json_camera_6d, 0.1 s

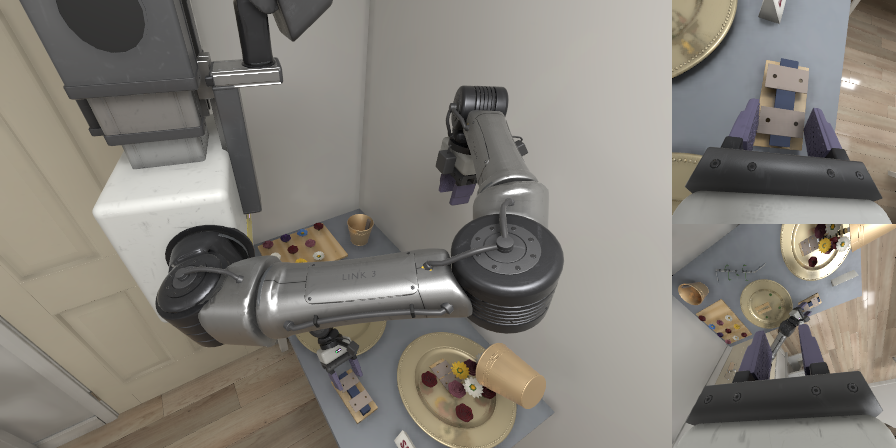R 243 -66 664, 0 75 66, 23 64 -73, 36. L 33 433 909, 42 91 -6, -84 36 -41, 57. Base. Camera 975, 0 -75 -66
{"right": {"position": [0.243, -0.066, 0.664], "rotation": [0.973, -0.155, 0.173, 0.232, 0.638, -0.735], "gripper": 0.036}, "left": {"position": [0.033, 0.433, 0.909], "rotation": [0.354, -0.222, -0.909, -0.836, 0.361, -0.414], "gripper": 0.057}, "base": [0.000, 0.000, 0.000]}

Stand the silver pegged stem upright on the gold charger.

{"right": {"position": [0.243, -0.061, 0.669], "rotation": [0.975, -0.147, 0.169, 0.224, 0.645, -0.731], "gripper": 0.036}, "left": {"position": [0.033, 0.431, 0.907], "rotation": [0.354, -0.222, -0.908, -0.836, 0.361, -0.414], "gripper": 0.046}, "base": [0.000, 0.000, 0.000]}
